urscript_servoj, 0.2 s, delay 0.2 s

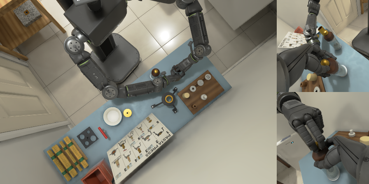R joints 59 15 -78 70 114 -21 17, 560 140 125, -32 85 -42, 94 35 0, 47, tips 14 9 104, 21 68 105, 6 70 105, -8 37 47, -19 35 42. L joints 91 37 -100 72 130 -69 -76, 558 139 166, 0 0 -100, 19 98 0, 21, tips 13 -21 105, 20 -54 105, 5 -55 105, -9 -36 47, -18 -35 43. Torso joints 692. Base. Camera 525 -231 1255, -5 7 -100, 75 66 0
servoj([1.0277, 0.2683, -1.3585, 1.2215, 1.9859, -0.3664, 0.3012]) # right
rq_move(106) # right
set_thumb([0.014, 0.009, 0.104]) # right
set_index([0.021, 0.068, 0.105]) # right
set_middle([0.006, 0.070, 0.105]) # right
set_ring([-0.008, 0.037, 0.047]) # right
set_little([-0.019, 0.035, 0.042]) # right
servoj([1.5798, 0.6398, -1.7479, 1.2506, 2.2630, -1.1969, -1.3278]) # left
rq_move(188) # left
set_thumb([0.013, -0.021, 0.105]) # left
set_index([0.020, -0.054, 0.105]) # left
set_middle([0.005, -0.055, 0.105]) # left
set_ring([-0.009, -0.036, 0.047]) # left
set_little([-0.018, -0.035, 0.043]) # left
set_torso([0.692])
set_base([0.000, 0.000, 0.0000])

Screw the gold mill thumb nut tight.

servoj([1.0215, 0.2652, -1.3543, 1.2136, 1.9888, -0.3721, 0.2916]) # right
rq_move(156) # right
set_thumb([0.014, 0.047, 0.093]) # right
set_index([0.019, 0.049, 0.102]) # right
set_middle([0.005, 0.050, 0.100]) # right
set_ring([-0.008, 0.037, 0.046]) # right
servoj([1.8181, 0.7781, -2.0746, 1.6782, 1.8357, -0.5929, -0.1815]) # left
rq_move(162) # left
set_thumb([0.013, -0.017, 0.104]) # left
set_index([0.020, -0.059, 0.105]) # left
set_middle([0.005, -0.060, 0.105]) # left
set_ring([-0.009, -0.035, 0.050]) # left
set_little([-0.018, -0.034, 0.046]) # left
